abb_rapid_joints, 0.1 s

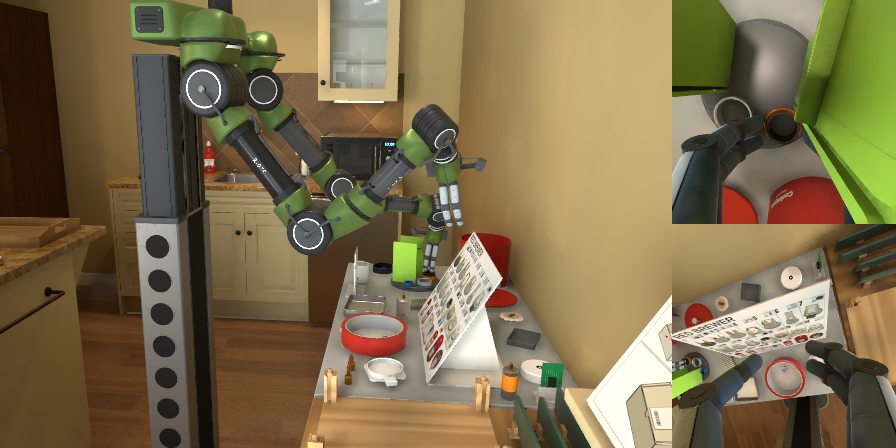R joints 7 31 107 53 -109 122, 626 -178 382, 23 14 -96, -17 -97 -18, 46, tips 0 -32 145, 12 31 146, -12 31 146. L joints 17 33 50 -40 -73 -109, 616 462 62, -11 1 -99, 15 99 0, 43, tips 0 30 145, 12 -30 147, -12 -30 146. Torso joints 738. Base. Camera 484 -1459 656, -10 97 -23, 99 11 1
T_ROB_R: MoveAbsJ [6.9,30.9,107.2,53.5,-109.3,122.1], vmax, fine, tool0;
T_ROB_R: g_MoveTo 46.4;
T_ROB_R: Set_thumb [0.0,-32.3,145.5];
T_ROB_R: Set_index [11.5,31.2,146.4];
T_ROB_R: Set_middle [-11.5,31.2,146.4];
T_ROB_L: MoveAbsJ [17.0,33.0,49.9,-40.0,-72.6,-109.3], vmax, fine, tool0;
T_ROB_L: g_MoveTo 42.9;
T_ROB_L: Set_thumb [0.0,30.0,145.2];
T_ROB_L: Set_index [11.5,-30.4,146.7];
T_ROB_L: Set_middle [-11.5,-29.7,146.2];
Set_torso [737.6];
Set_base [0.0,0.0,0.0];

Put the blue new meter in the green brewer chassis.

T_ROB_R: g_MoveTo 46.7;
T_ROB_R: Set_thumb [0.0,-32.6,145.9];
T_ROB_R: Set_index [11.5,30.8,146.7];
T_ROB_R: Set_middle [-11.5,30.8,146.7];
T_ROB_L: MoveAbsJ [17.0,31.3,62.1,-38.4,-80.8,-116.1], vmax, fine, tool0;
T_ROB_L: g_MoveTo 46.5;
T_ROB_L: Set_thumb [0.0,32.1,145.0];
T_ROB_L: Set_index [11.5,-31.3,146.7];
T_ROB_L: Set_middle [-11.5,-30.5,146.1];
